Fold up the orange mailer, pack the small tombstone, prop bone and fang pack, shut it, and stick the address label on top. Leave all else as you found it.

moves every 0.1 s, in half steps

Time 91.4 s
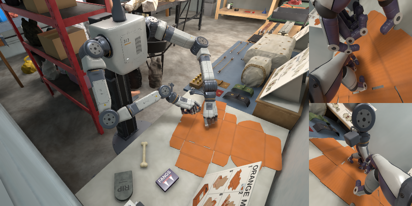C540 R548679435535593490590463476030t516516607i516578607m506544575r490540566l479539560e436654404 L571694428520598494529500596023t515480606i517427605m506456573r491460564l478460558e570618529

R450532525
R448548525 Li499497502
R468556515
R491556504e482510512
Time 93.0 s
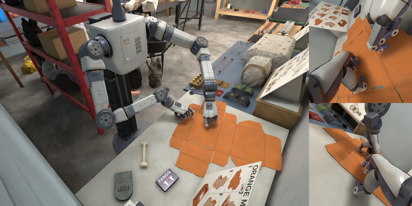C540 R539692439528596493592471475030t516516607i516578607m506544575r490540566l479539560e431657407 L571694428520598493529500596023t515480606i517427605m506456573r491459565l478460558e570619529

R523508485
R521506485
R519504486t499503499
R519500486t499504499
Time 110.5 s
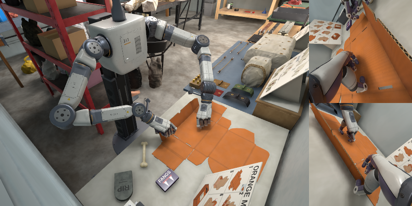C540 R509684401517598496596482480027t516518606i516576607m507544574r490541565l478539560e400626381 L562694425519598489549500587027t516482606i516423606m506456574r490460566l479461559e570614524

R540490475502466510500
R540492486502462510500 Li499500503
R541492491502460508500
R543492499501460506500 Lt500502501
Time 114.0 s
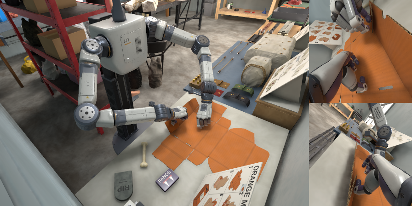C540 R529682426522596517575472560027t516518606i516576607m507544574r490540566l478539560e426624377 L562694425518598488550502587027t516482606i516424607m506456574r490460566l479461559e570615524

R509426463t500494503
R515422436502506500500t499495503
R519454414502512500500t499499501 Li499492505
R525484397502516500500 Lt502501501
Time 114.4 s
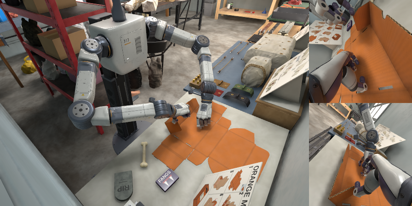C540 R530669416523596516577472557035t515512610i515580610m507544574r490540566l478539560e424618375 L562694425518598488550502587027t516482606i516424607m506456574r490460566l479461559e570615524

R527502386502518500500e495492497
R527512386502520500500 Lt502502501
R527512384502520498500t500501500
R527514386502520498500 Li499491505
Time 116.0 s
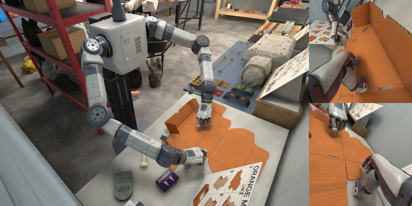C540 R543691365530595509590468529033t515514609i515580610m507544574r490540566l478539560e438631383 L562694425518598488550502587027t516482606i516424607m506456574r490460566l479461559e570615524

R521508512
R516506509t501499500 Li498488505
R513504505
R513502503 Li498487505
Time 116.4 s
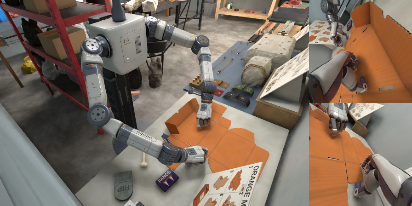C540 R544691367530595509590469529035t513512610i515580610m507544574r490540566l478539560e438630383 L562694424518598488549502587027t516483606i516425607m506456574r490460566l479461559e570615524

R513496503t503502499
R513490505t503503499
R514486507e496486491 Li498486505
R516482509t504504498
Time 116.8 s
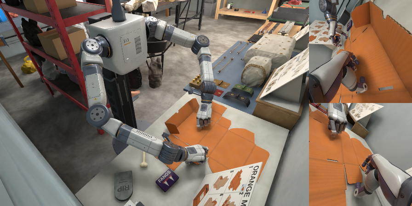C540 R544689367530595509590469529036t513511610i515580610m507544574r490540566l478539560e438629382 L562694424518598488549502587027t516483606i516425607m506456574r490460566l479461559e570615524

R519478510t504505498
R521474514t505505498
R524474519t505505498
R530474524t505505499 Li498485505
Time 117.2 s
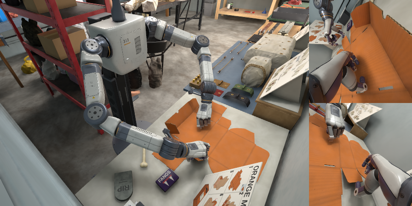C540 R545682368530595508590469529034t514513609i515580610m507544574r490540566l478539560e437626380 L562694424518598488549502587027t516482606i516425607m506456574r490460566l479461559e570615524

R535476530
R538482535t505503500
R538488535t504502501
R538496535
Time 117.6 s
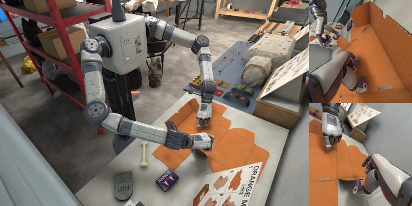C540 R551676374530595509590469529030t517517607i515580610m507544574r490540566l478539560e439622379 L562694425518598488549502587026t516482606i516424607m506456574r490460566l479461559e570615524

R538502535t503499502 Lt501504501
R538508535t502498503 Li498485505
R538514533t501496503e526498507
R535520531t500495503
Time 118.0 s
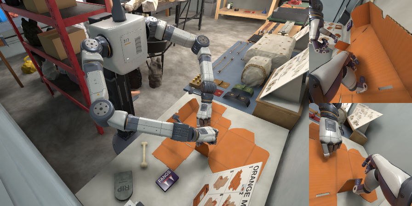C540 R557674382530595509590469529028t518518608i515580610m507544574r490540566l478539560e444622380 L562694425518598488550502587026t516482606i516424607m506456574r490460566l479461559e570615524

R535526530t499494502
R532538526t498494502
R532542524t498497501 Lt501505501
R529548521t498498500
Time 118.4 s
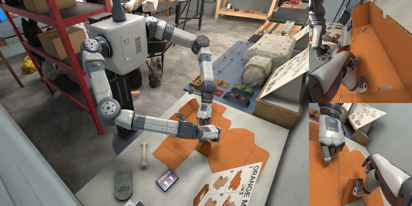C540 R563680388530595509590469529035t516512611i515580610m507544574r490540566l478539560e449624383 L562694425518598488550502587027t516482606i516424607m506456574r490460566l479461559e570615524

R528546519
R524548515t499500499
R519546510
R511534504t500501499
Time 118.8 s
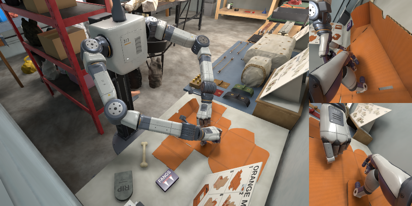C540 R567688392530595509590468529036t515511610i515580610m507544574r490540566l478539560e454629388 L562694425518598488550502587027t516482607i516424607m506456574r490460566l479461559e570615524

Rt500502499 Lt502505501
Rt501501500
Rt502501501
hold
Rt502500501
Rt502500501
hold
Rt502500501
hold
Rt503500501
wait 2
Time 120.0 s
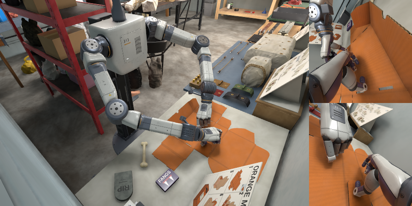C540 R567689392530595509590469529033t516513609i515580610m507544574r490540566l478539560e455629389 L562694424518598488550502587027t516482607i516424607m506456574r490460566l479461559e570615524

R494470483e483476477
R481430467e464454456
R466406446e448444447
R453420442t498500500e442456457 Lt502505501
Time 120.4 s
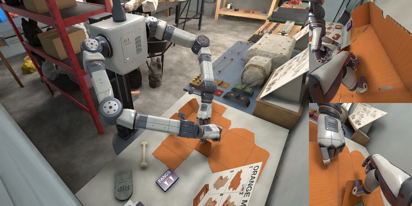C540 R563677387530595509590469529033t518513610i515580610m507544574r490540566l478539560e449622382 L562694424518598488550502587028t516482607i516423607m506456574r490460566l479461559e570615524

R439448431t497500499e435472464
R426478428502496502500e430490476
R409504444502488502500e421502484
R399516466502482500500e416506489
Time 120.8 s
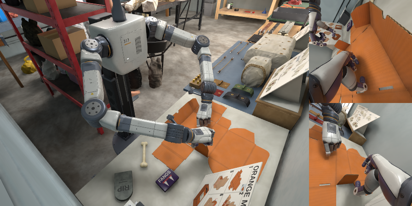C540 R548669375530595510589468532033t515514609i515580610m507544574r490540566l478539560e435619376 L562694424518598488550502587028t516483607i516423607m506456574r490460566l479461559e570615524

R392524480500478500500
R390524484500478502500 Li498487505
R391524486500476502500
R391526486502476502500
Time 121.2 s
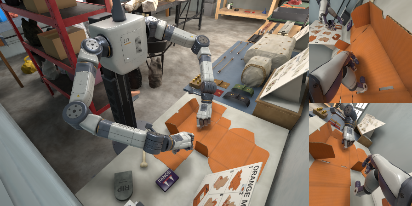C540 R525673372528595514583469545033t515514609i515580610m507544574r490540566l478539560e417620375 L562694424518598488550502587028t516483607i516423607m506456574r490460566l479461559e570615524

R397534485502478502500
R408544482502480502500
R437560482
R468574484502494502500e498520509
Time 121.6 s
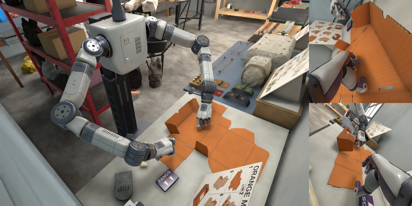C540 R506680370527595518577468555033t515514609i515580610m507544574r490540566l478539560e407621377 L562694424518598488550502587028t516483607i516423607m506456574r490460566l479461559e570615524

R492576489
R500566492
R508542498 Lt503505500
R511520504
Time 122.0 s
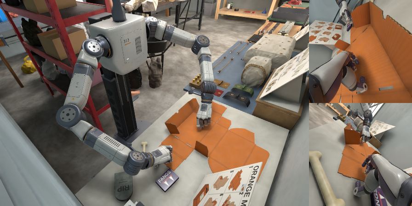C540 R504691369526595519577468556033t515514609i515580610m507544574r490540566l478539560e409626379 L562694424518598488550502587028t516483607i516423607m506456574r490460566l479461559e570615524

R517508511
R521508514t500499501 Lt503504500
R519506510 Li499488505
R513504505
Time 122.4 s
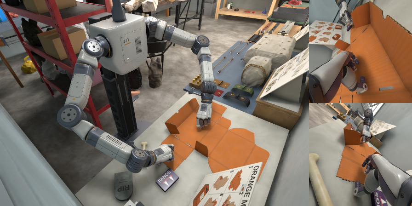C540 R506691371526595518577469556035t515512609i515580610m507544574r490540566l478539560e410626379 L562694424518598488550502587028t516483607i516423607m506456574r490460566l479461559e570615524

R511500504 Li498488505
R513496505
R513490505t501503500
R516484507
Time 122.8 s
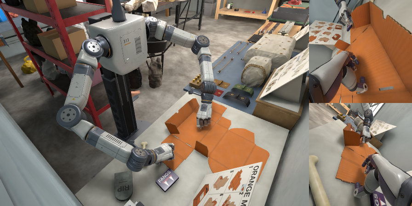C540 R507690372525595518577469556037t514510611i515580610m507544574r490540566l478539560e409626379 L562694424518598488550502587028t516483607i516424607m506456574r490460566l479461559e570615524

R516478509t502505499
R519474512t502506498 Lt502503500
R522470516502500500500t502507497
R524468519t502508497e498482492
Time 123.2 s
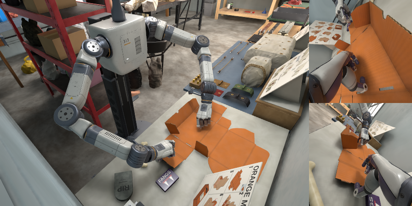C540 R507684372525595517577469556037t515510611i515580610m507544574r490540566l478539560e408623378 L562694424518598488550502587028t516483607i516424607m506456574r490460566l479461559e570615524

R530468526t502508497 Lt502502500
R538468533
R543476538t503507498
R540482535
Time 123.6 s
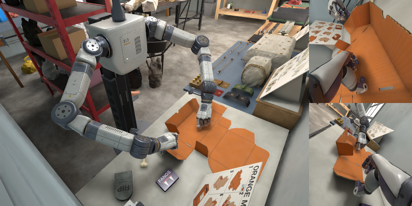C540 R512676377526595517577469556031t516515607i515580610m507544574r490540566l478539560e409620376 L562694424518598487550502587028t516483606i516423607m506456574r490460566l479461559e570615524

R509490504
R477498468504500497500t502501501
R455520442505502495500t499498502
R455550442507500492500t498496502 Lt503503500
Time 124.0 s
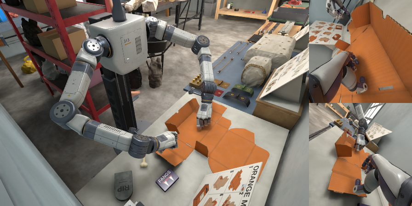C540 R509675374527594518576467556029t518518608i515580610m507544574r490540566l478539560e406619376 L562694424518598487550502587028t516483606i516423607m506456574r490460566l479461559e570615524

R471578459510500490500t498496501e503536516
R492588481511500485500e519548521
R519562512508500490500e522538516
R538524533t499499500e516522509
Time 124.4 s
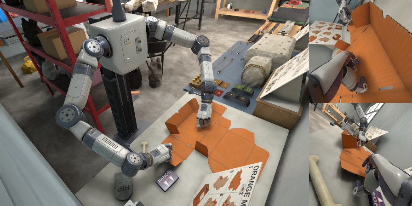C540 R506689371535591525573458553033t516514609i515580610m507544574r490540566l478539560e408627380 L562694424518598487550502587028t516483606i516423607m506456574r490460566l479461559e570615524

R542478536e505496497
R534452528e496480489 Li499489505
R529436523e493472485
R532440526e497474486
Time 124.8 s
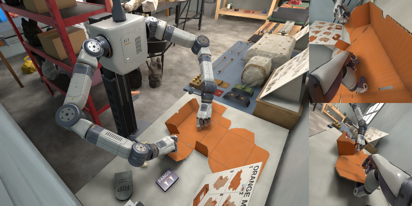C540 R512680378535591524573458553034t515513609i515580610m507544574r490540566l478539560e408625378 L562694424518598487550502587028t516483606i516423607m506456574r490460566l479461559e570615524

R537444531499500504500
R542450536496500509500 Li499490505
R550458543491500514500t500501500
R555470548486500521500
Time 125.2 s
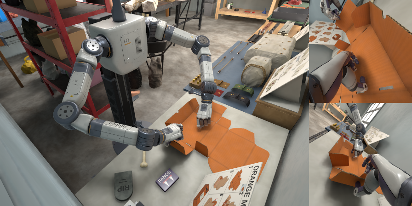C540 R519669386530593521575464555034t515513609i515580610m507544574r490540566l478539560e411619375 L562694424518598487550502587028t516483606i516423607m506456574r490460566l479461559e570615524

R558480551483500526500
R558488551480500531500
R555496550480500531500e585458488 Lt502502500
R550500543481500528500t501501500 Lt502502501i498490505
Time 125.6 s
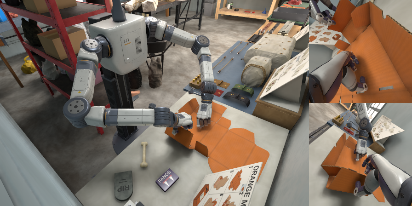C540 R529665396511599508580486559033t515513609i515580610m507544574r490540566l478539560e426612373 L562694424518598487550502587028t516483606i516423607m506456574r490460566l479461559e570615524

R534504524488502519500t501501501
R518506507
hold
Li499491505
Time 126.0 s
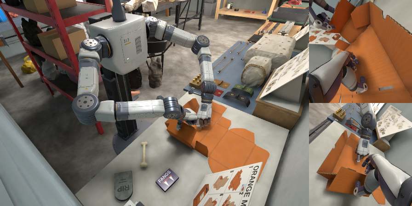C540 R532665400503600502581496558033t515513610i515580610m507544574r490540566l478539560e433609373 L562694424518598488550502587028t516483606i516423607m506456574r490460566l479461559e570615524

Rt501500500
R492496483505500495500
R469476458511500485500
R463448449514500481500i501495497
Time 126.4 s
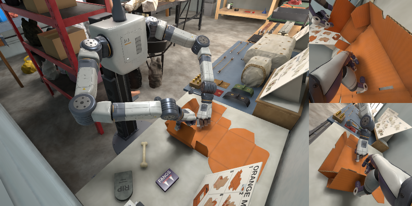C540 R529663397507600505581491558034t515513610i515580610m507544574r490540566l478539560e428609372 L562694424518598488550502587028t516483606i516423607m506456574r490460566l479461559e570615524

R478424464511500485500
R512434498498498492500i501496498 L502518510
R545480531482498500500t499500500i500499500 L503476516i499491505
R566528554470498502500t500505499i501496499m500500499r500500499l501500499e570486502 L506432519t501501500e520452527
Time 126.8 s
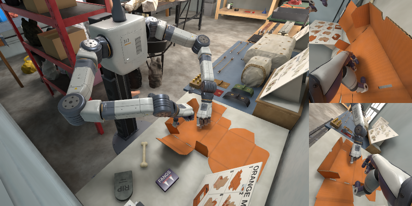C540 R530652395515599504579486559031t516513610i516575607m507544574r490540566l478539560e424606371 L562693426517598489550501587032t518484607i515417611m506456574r490460566l479461559e571613526

R568550563466498503500t500504497i500496500m500500501r499500500l501500500 L505396515t499499499i500500501e523434530
R555566556470498502500t501504497 L501396524500496500500t498498499i501507496
R539586541480500500500t501502498r500500501 L493418534498488502500i501508496
R524604519t501505499 L492450540497476507500i501506497
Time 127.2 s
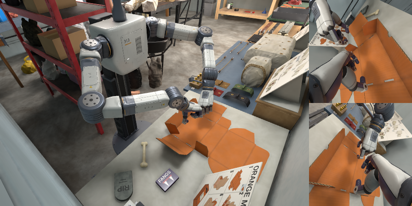C540 R541664406513598485579499561024t516518607i517571607m507544575r490540566l479539559e439608374 L563674431518598489547501588029t516483606i516421609m506456574r490460566l479461559e575602533

R511612506t501506499i501495499m500500498r500501499l500500499 L490478541496468509500
R502608502t500503500i500500501m500500499r500501500l500499500 L486496542494464509500i500501499
R498604500t500503499i500497499r500500499l500500499 L483504546492462510500
R498590500t500500501i499503500r500500501l500500501e510536516 L484508550492460510500
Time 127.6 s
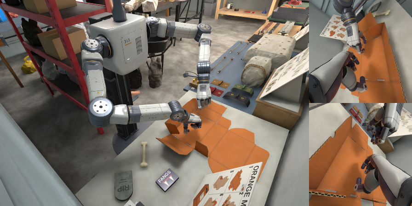C540 R542686406513598484579499561018t517523606i517569607m507544574r490541566l479539559e442618378 L560671439514598489524507597027t516482606i516424608m506456574r490460566l479461559e575602545

R500570500t500499500i500502500m500500501 L486510552494460511500
R500554500 L486510552494460511500
R500542500 L484510550492462510500
R496542499 L484512552492462510500
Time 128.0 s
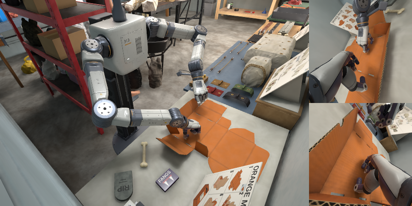C540 R543694407514598484579498561019t516523605i517570606m507544574r490540567l478539560e443622380 L557672449511599488500512599027t516482606i516424608m506456574r490460566l479461559e572609558

R496542499t500499502i499502502 L488514550494462509500
Rt501501502i500499502m500500499r500500499l501500499 L493518546494462511500
R496542499501498504500t501504501i500497501m500500497r500500497l501500497 L493522542494460511500
Rt501505501i501495501 L497542535496468509500
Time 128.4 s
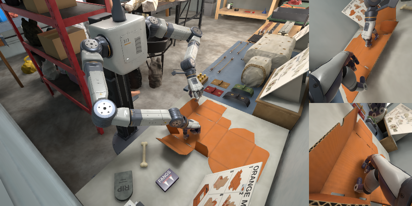C540 R543694406515598483579499561019t516523604i517570605m507544574r490541566l479539559e444622380 L553674459508599485473517595027t516482606i516424608m506456574r490460566l479461559e566615568

Ri500496501m500500497r500500497l501500497 L501576522e481532516
Rm500500497r500500497l501500497 L520576506e490520502
Rt501502502m500500497r500500497 L545540489502504502500e505496493
Ri500498502m500500497r500500497l500500498 L554500476504514501500e517472484
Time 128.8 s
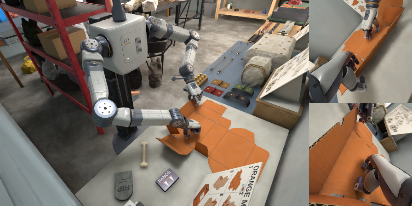C540 R543695407515598484579498561015t516526603i518569604m507544569r490540561l479539555e444622380 L556686463507599484463517591027t516482606i516424608m506456574r490460566l479461559e564619570

Rt501500503i500499503m500500497r500500497l500501498 L543484471507528503500e528454476
Rt501498503i499500503m500500497r500501498 L524484466509538502500
Ri499501503m500500499l500501500 L513482465509542502500
Rt501497503m500500502r500501501l500500502 L506482462507542503500
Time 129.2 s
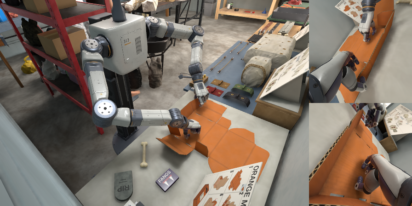C540 R544695407515598484579498561014t516527603i518568604m507544566r490541559l479540553e444622380 L561682458502599488485512598027t516483606i516424608m506456574r490460566l479461559e570610564

Ri499502503m500500503r500500503 L502482461506542501500
Rm500500504l500500503 L496484460504542501500
Rt501497503r500500503l500500502 L489486459500540502500
Rm500500503l500500502 L484488461498540502500
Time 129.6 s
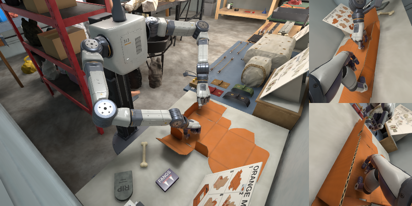C540 R544695407515598484579498561014t516527603i518568604m507544570r490541562l479540556e444622380 L560679452499600491510509599028t516483607i516424608m506456574r490460566l479461559e574600553

Rt501497504r500500502 L477490460498542500500
L467494458496538503500
Rl501499501 L454498454493532504500
Rm500500501 L438506458489524506500
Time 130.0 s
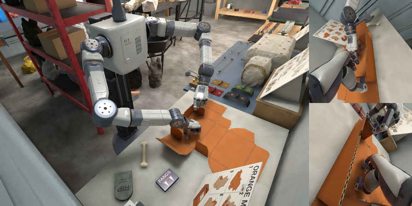C540 R544695407515598484579498561015t516526603i518568604m507544572r490541564l479540558e444622380 L554677444496599488537513592029t515484607i516424608m506456574r490460566l479461559e575601545

Rr500500501 L425514465486520509500t501497499e493536477
L427528483484516510500e490544492
L434536497484514510500e488548502
L452534506489508508500e489540508
